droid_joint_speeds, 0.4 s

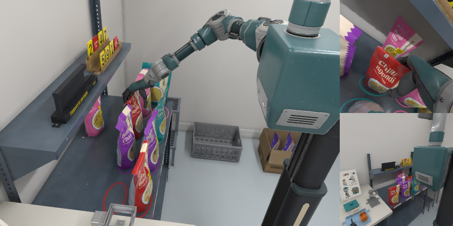R joints 73 70 -112 84 43 -17 58, 547 -431 173, 6 0 -100, 100 -6 6, 80, tips 15 0 124, 21 94 126, 4 94 125, -12 95 121, -28 96 107. Torso joints 790. Base. Camera 301 646 850, 6 -83 -55, -99 -11 5

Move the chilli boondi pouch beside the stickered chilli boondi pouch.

[0.00, 0.00, 0.00, 0.00, 0.00, 0.00, 0.00, 0.44, 0.000, 0.050, -0.002, 0.000, -0.033, 0.001, -0.001, -0.031, 0.003, -0.001, -0.035, 0.000, -0.005, -0.007, 0.002, 0.000, 0.000, 0.000, 0.000]
